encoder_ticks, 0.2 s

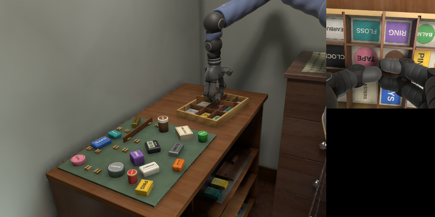R joints 116 59 -124 125 -76 6 82, 587 -376 60, -6 -3 -100, 33 94 -5, 0, tips 0 -10 159, 15 9 161, -15 9 160. Torso joints 585. Camera 322 902 597, 36 -84 -40, -93 -36 -7
3364,2714,639,3468,1179,2117,2984,0,0,-10,159,15,9,161,-15,9,160,585

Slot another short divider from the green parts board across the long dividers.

3364,2713,639,3471,1180,2108,2988,0,0,-2,154,15,1,156,-15,2,156,585
